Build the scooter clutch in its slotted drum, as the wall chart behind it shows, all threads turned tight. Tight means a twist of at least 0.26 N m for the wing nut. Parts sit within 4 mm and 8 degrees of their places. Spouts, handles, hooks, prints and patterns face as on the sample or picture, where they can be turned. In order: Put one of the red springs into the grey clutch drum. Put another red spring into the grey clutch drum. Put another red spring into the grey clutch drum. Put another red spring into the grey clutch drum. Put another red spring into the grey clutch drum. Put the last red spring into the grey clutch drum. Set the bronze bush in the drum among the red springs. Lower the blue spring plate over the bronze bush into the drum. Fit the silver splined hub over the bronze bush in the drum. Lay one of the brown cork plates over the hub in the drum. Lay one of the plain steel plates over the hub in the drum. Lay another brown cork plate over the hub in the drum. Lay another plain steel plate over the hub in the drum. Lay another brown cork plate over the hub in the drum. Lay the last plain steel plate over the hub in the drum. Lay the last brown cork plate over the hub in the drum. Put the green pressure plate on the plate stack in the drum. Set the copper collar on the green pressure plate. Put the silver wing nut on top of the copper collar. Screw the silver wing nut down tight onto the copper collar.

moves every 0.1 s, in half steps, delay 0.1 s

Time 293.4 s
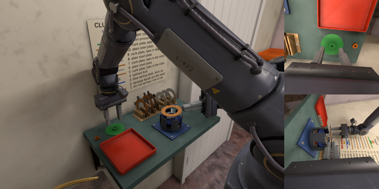C526 R534577381402512486488401498002e658552425 L464589379500600500422500438041e495486321

hold
R501502498501500502500
R501508498
R502514499
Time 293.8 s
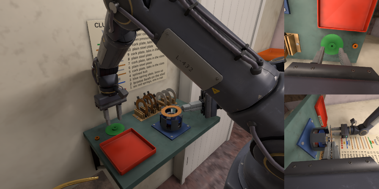C526 R533578381402512486489401498002e659554425 L464589379500600500422500438041e495486321

R502520499500502500500
R501524498
R501522498
R501512498
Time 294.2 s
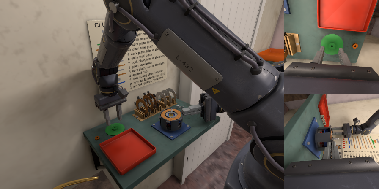C526 R533582381402512486488401498002e659558424 L464589379500600500422500438041e495486321

hold
hold
hold
R502498499500500500529
hold
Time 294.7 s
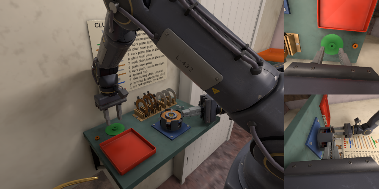C526 R534583381402512487488401498002e659560424 L464589379500600500422500438041e495486321

hold
hold
hold
hold
